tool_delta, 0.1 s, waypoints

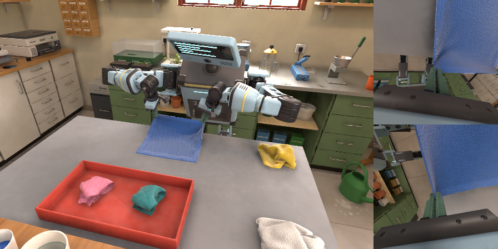R -159 592 1121, 6 95 29, -21 30 -93, 3. L 100 588 1061, -24 92 32, -94 -31 17, 4. Base. Camera 1476, 1 50 86, 100 -2 0

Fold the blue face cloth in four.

R500489503508500500499 L489500503500494499497 B500500500
